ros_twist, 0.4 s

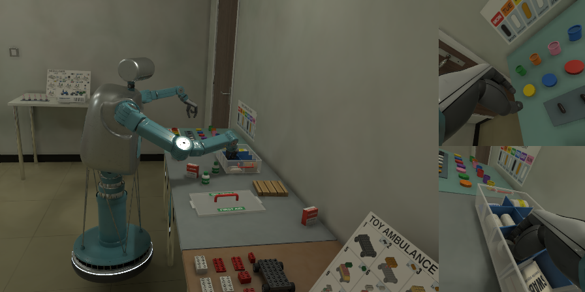R 651 -112 810, -15 28 -95, 74 66 8, 4, tips 15 34 124, 16 60 125, 7 45 63. L 544 656 892, 1 0 -100, -98 -21 0, 12, tips 15 -28 124, 15 -66 126, 6 -43 74. Base. Camera 162 -1910 1482, 22 93 -30, 98 -21 7

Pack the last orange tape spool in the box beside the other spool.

right_twist: {linear: {x: -0.001, y: 0.000, z: 0.014}, angular: {x: 0.00, y: 0.00, z: 0.00}}
right_gripper: {position: 0.006}
right_thumb: {thumb_x: 0.000, thumb_y: 0.000, thumb_z: 0.000}
right_index: {index_x: 0.000, index_y: 0.000, index_z: 0.000}
right_middle: {middle_x: 0.000, middle_y: 0.000, middle_z: 0.000}
left_twist: {linear: {x: 0.000, y: 0.000, z: 0.000}, angular: {x: 0.00, y: 0.00, z: 0.00}}
left_gripper: {position: 0.012}
left_thumb: {thumb_x: 0.000, thumb_y: 0.000, thumb_z: 0.000}
left_index: {index_x: 0.000, index_y: 0.000, index_z: 0.000}
left_middle: {middle_x: 0.000, middle_y: 0.000, middle_z: 0.000}
cmd_vel: {linear: {x: 0.000, y: 0.000}, angular: {z: 0.000}}
